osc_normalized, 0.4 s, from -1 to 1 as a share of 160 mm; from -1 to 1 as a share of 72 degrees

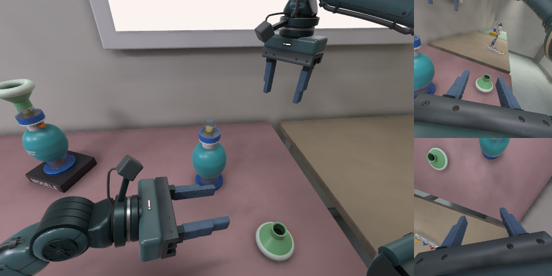R 471 -324 248, 0 -1 -100, 91 40 -1, 68. L 295 -96 144, 0 -98 -20, -100 0 2, 56. Base. Camera 113 -26 431, 77 -24 -59, -30 -95 0

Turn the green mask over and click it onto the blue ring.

[0.000, 0.000, 0.000, 0.000, 0.000, 0.000, -0.24, -0.006, -0.011, -0.028, 0.010, -0.008, 0.012, -0.02, -0.001, -0.002, 0.000]
